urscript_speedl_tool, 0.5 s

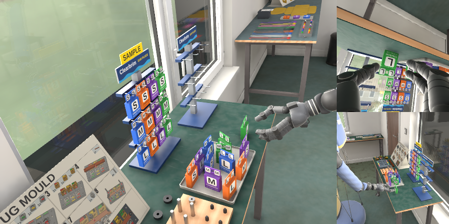R 293 631 895, -87 44 21, -15 16 -98, 67, tips 0 -46 176, 15 44 178, -15 44 178. Base. Camera 692, -6 50 86, 99 13 0

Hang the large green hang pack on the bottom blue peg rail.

speedl(in_tool([0.034, 0.002, 0.039, 0.40, -0.42, 0.45]), a=5)
rq_move(142)
set_thumb([0.000, 0.000, 0.000])
set_index([0.000, 0.000, 0.000])
set_middle([0.000, 0.000, 0.000])
set_base([0.000, 0.000, 0.000])
